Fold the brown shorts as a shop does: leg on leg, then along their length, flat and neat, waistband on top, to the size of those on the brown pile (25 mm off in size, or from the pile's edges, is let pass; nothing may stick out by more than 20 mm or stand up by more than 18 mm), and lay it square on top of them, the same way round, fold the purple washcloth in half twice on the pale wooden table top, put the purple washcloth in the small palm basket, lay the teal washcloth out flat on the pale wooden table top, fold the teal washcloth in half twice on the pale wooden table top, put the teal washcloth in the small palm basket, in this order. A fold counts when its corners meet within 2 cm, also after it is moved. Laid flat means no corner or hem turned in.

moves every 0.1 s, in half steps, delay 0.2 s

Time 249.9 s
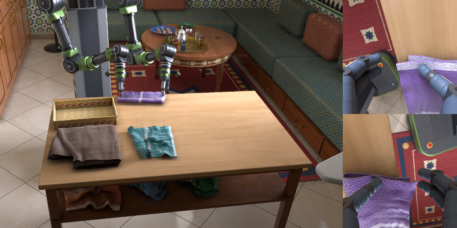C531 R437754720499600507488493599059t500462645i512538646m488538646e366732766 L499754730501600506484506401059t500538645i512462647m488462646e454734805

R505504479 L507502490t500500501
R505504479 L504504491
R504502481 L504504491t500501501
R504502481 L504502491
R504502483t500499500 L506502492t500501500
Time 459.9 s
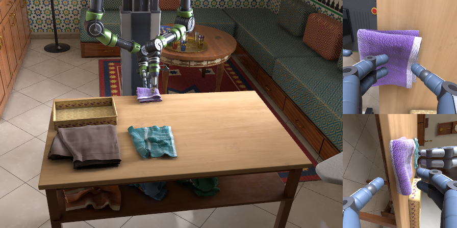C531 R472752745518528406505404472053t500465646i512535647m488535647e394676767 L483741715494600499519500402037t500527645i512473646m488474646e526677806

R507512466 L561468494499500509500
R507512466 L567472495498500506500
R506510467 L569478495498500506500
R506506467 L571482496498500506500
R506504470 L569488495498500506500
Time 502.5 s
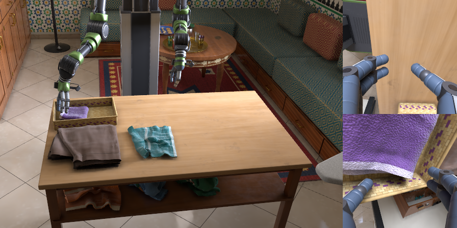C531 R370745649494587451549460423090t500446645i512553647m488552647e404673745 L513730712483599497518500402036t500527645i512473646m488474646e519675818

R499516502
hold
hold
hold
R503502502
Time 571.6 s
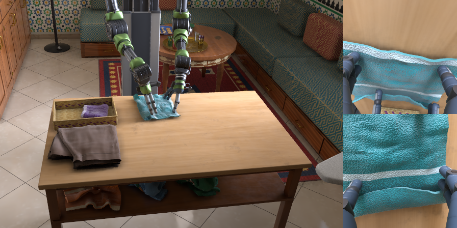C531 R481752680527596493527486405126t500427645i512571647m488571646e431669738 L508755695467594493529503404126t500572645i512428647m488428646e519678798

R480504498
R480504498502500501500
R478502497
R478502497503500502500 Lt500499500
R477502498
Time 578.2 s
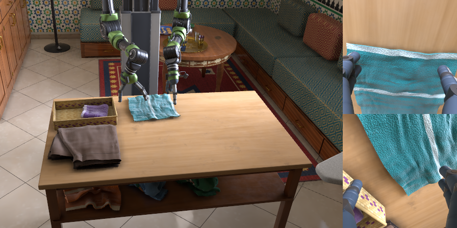C531 R457741680519597484598480492126t500427645i512571647m488572646e419677760 L510744698500600501523501403126t500573646i512428647m488428646e520678800

R501500506495456511500
R499500504495456511500
R499500504495458511500
R501502506496458509500
R501502506496458509500
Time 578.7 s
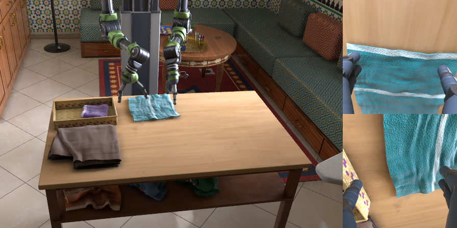C531 R457741680515598486596489526126t500427645i512571647m488572646e417677764 L510744698500600501523501403126t500573646i512428647m488428646e520678799

R498504506498456510500
R498504506498456510500
R501504506499456509500
R501504506497456508500
R501504506500456507500
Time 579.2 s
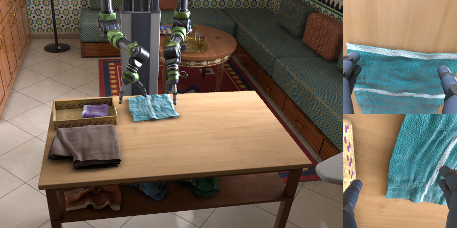C531 R457741681512599489584496554126t500427645i512571647m488572646e415678768 L510744698500600501523501403126t500573646i512428647m488428646e520678799

R499506504500458507500
R500506503500458507500
R499506504500458507500
R501506506500458507500
R501506506500458507500
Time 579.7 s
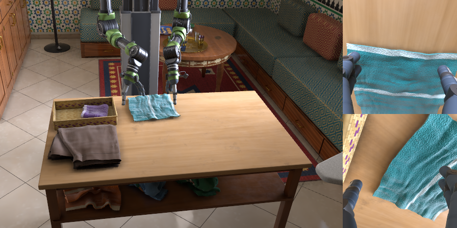C531 R457742682509599492558501581126t500427645i512571647m488572646e413678771 L510744698500600501523501403126t500573646i512428647m488428646e520678799

R499506504500458507500 L499502502
R499506504501458506500
R499506504501458506500
R502506504504458505500
R502506504504460505500
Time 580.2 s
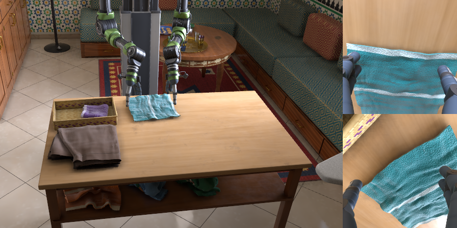C531 R457743683505600495528503596126t500427645i512571647m488572646e411678773 L509744698500600501523501403126t500573646i512428647m488428646e520678799

R500506503504460505500
R499506504502460504500
R500504503502460504500
R500504503503464502500
R500504500503476502500
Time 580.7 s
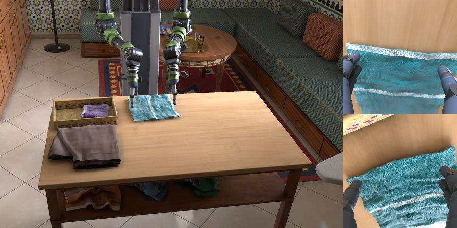C531 R457744684501600499496501600126t500427645i512571647m488572646e410678775 L509744698500600501523501403126t500573646i512428647m488428646e520678799

R500502500502488501500
hold
hold
hold
R500504503 L499504502
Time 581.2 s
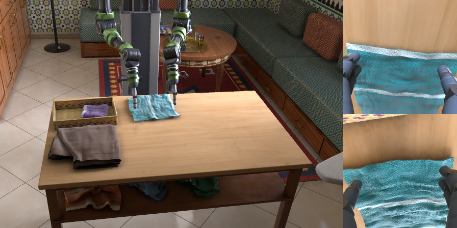C531 R458744684500600501479499598126t500427645i512571647m488572646e410678774 L509744698500600501523501403126t500573646i512428647m488428646e520678799

R500508503 L500508500
R500514503 L500514500
R502518501 L498516499
R502520501 L497520500
R503522500 L497522500
R503524502 L497526500
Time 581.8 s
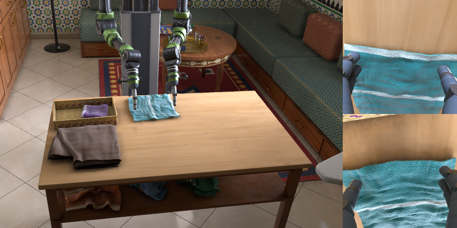C531 R458746684500600501479499598126t500427645i512571647m488572646e410678774 L509746698500600501523501403126t500573646i512428647m488428646e520678799

R503526502 L497526500
R503526502 L497526500
R502526501 L497524500498498499500
R502522501 L498522499
R502520501 L497520500
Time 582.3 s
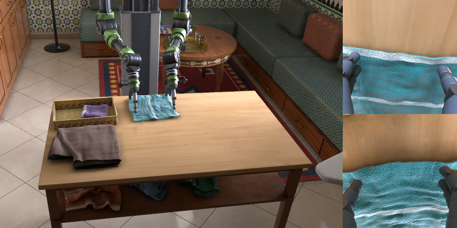C531 R458752684500600501479499598126t500427645i512571647m488572646e411678773 L509752698500600501523501403126t500573646i512428647m488428646e520678798

R502516501 L499516502500500500500
R502512501 L499512502
hold
hold
R500502500
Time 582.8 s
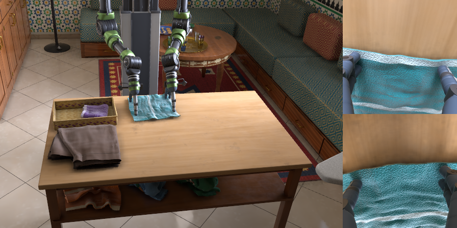C531 R459755684500600501479499598126t500427645i512571647m488572646e412678772 L509755698500600501523501403126t500573646i512428647m488428646e519678797

L499502502
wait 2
R499502504500502500500
R498502506 L499502504
R496502509 L500502507
R495502511 L498502510500502500500
R494502515500502500500 L496502512
R494502515 L498502513500502500500
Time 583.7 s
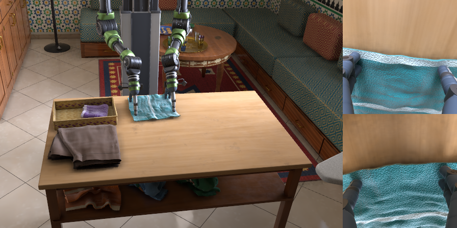C531 R459755684500600501479499598126t500427645i512571647m488572646e412678772 L508755698500600501523501403126t500573646i512428647m488428646e520678797

R493502517500502500500 L498502513500502500500
R492502519500502500500 L497502515
R492502521 L496502517500502500500t500500499
R491502523500504500500 L495502518500504500500
R493500524 L493502520
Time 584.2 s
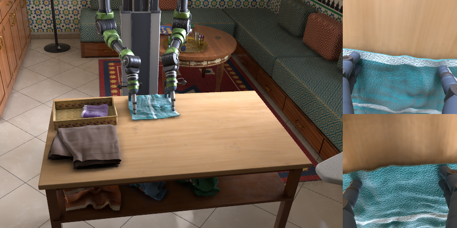C531 R457755688500600501481499598126t500427645i512571647m488572646e410678775 L508755701500600501522501402126t500573646i512428647m488428646e520678799

R493502524 L493502520
R494502523500502500500 L495502518500502500500t500500501
R494502523500504500500 L495502518500504500500
R492502521 L495502518
R492502521 L494502515
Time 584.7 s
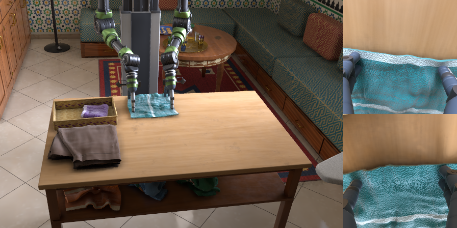C531 R456755692500600501483499598126t500427645i512571647m488572646e407678779 L507755704500600501520501402126t500573645i512428647m488428646e521678803

R493502520500502500500 L495500514500502500500t500499500
R495502518 L495502514
R496502517500502500500 L495502514500502500500
R497502515500502500500 L496502512
R498502510 L496502509500502500500
